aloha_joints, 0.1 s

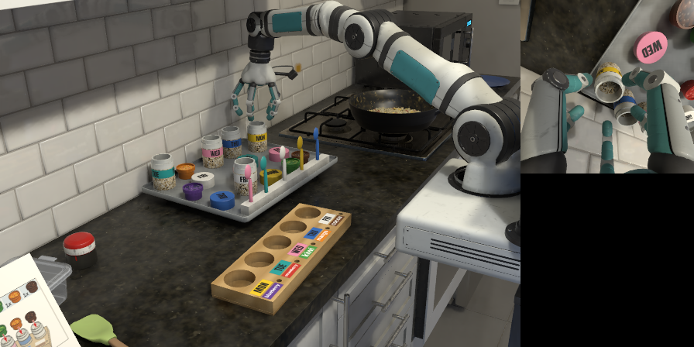R joints 20 59 39 5 79 -91, 769 -232 142, 9 6 -99, 34 94 8, 78, tips 0 -47 147, 44 -15 147, 28 38 147, -28 38 147, -44 -15 147. Torso joints 701. Base. Camera -152 1090 616, 53 -76 -38, -83 -56 -4
[0.346, 1.023, 0.681, 0.087, 1.374, -1.583, 0.49, 0.000, -0.047, 0.147, 0.044, -0.015, 0.147, 0.028, 0.038, 0.147, -0.028, 0.038, 0.147, -0.044, -0.015, 0.147, 0.701, 0.000, 0.000, 0.000]

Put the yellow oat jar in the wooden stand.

[0.346, 1.025, 0.679, 0.087, 1.373, -1.583, 0.49, 0.000, -0.046, 0.147, 0.044, -0.014, 0.147, 0.027, 0.037, 0.147, -0.027, 0.037, 0.147, -0.043, -0.014, 0.147, 0.701, 0.000, 0.000, 0.000]
